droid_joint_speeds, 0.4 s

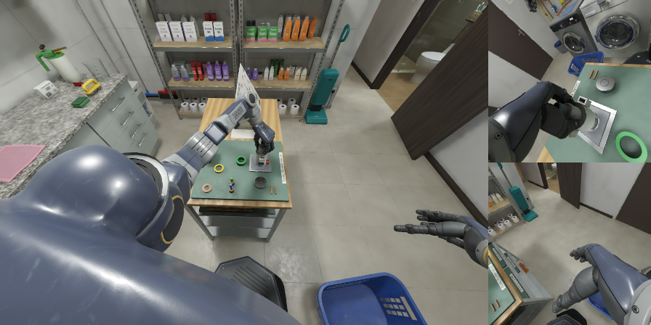R joints 67 35 -47 125 43 -104 62, 435 -262 301, 17 57 -80, 79 -57 -23, 96, tips 15 -12 123, 21 106 124, 4 106 125, -13 107 122, -28 104 102. L joints 26 62 -42 32 73 -94 -101, 586 235 134, 1 0 -100, 11 99 0, 25, tips 17 -23 124, 24 -63 125, 4 -63 124, -10 -43 56, -22 -42 51. Torso joints 734. Head 32 53. Camera 101 33 727, 50 32 -80, 53 -85 -1

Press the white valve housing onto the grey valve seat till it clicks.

[0.01, 0.00, 0.00, 0.01, 0.00, 0.00, 0.00, 0.00, 0.000, 0.000, 0.000, 0.000, 0.000, 0.000, 0.000, 0.000, 0.000, 0.000, 0.000, 0.000, 0.000, 0.000, 0.000, -0.01, 0.01, 0.00, 0.01, 0.00, -0.03, 0.03, 0.70, -0.015, 0.142, 0.078, 0.011, -0.079, 0.033, -0.003, -0.066, 0.033, 0.000, 0.000, 0.000, 0.000, 0.000, 0.000, 0.000, 0.00, 0.00]
